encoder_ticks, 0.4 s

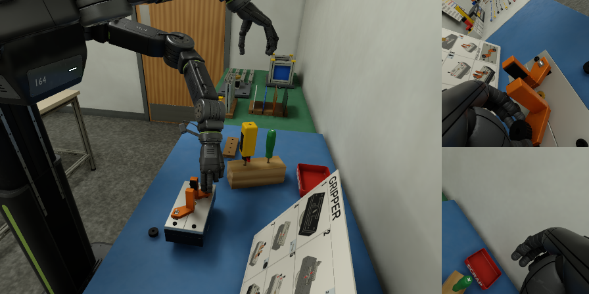R joints 106 -10 -89 49 77 -71 45, 623 141 441, 2 -1 -100, 96 29 1, 58, tips 12 4 105, 18 74 106, 3 75 106, -11 75 102, -23 77 91. L joints 76 17 -105 75 96 -34 -25, 528 -46 113, 0 2 -100, -23 97 1, 20, tips 13 -24 104, 20 -57 105, 5 -58 105, -8 -33 50, -18 -33 45. Torso joints 876. Base. Camera 646 -591 570, -13 85 -51, 99 16 3
3253,1939,1030,2603,2920,1238,2559,58,12,4,105,18,74,106,3,75,106,-11,75,102,-23,77,91,2910,2238,855,2900,3139,1662,1766,20,13,-24,104,20,-57,105,5,-58,105,-8,-33,50,-18,-33,45,876,0,0,2048

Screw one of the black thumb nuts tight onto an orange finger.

3253,1938,1030,2602,2921,1238,2558,59,12,4,105,18,75,106,3,75,106,-11,75,102,-23,76,91,2937,2249,801,3005,2751,1686,2373,24,12,-23,104,21,-59,105,5,-60,105,-8,-33,52,-18,-33,47,876,0,0,2048
